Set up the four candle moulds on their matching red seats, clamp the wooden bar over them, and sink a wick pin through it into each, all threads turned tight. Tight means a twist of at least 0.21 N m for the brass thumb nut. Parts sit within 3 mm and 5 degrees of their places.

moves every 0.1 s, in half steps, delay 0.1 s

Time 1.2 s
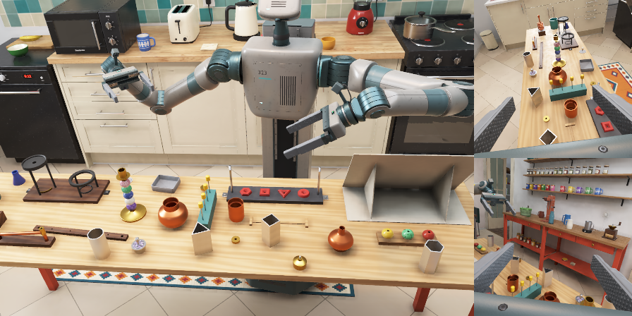C535 R397664588551507414414502449128e397727688 L527673508418556510514502599128e660655531

L510494493482482462500e473416495
L510494493481480465500
L510492493481480465500
L510492493483480464500
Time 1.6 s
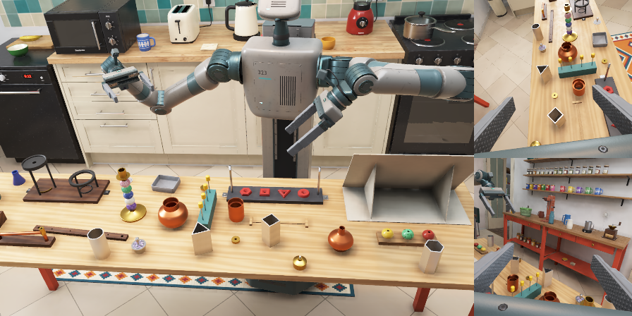C535 R397665588551507414414502449128e397727688 L528672506432573494503511599128e655642530

L511490495482482462500
L511490495482482462500
L513488494482482462500
L513490494482480462500e436414499
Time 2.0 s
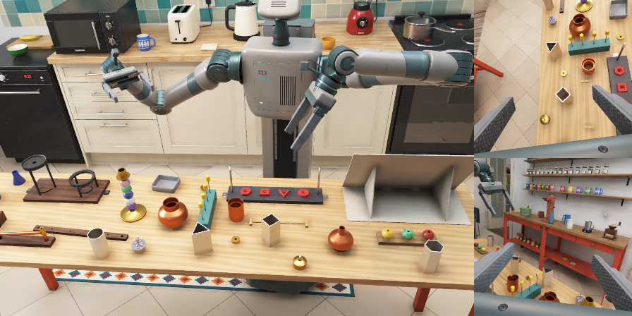C535 R397665588551507414414502449128e397727688 L530670505449584481497520598128e648632529

L513488494481480465500e433416503
L514488496482482466500e432422505
L512488497485484472500e441436505
L512492497489488476500
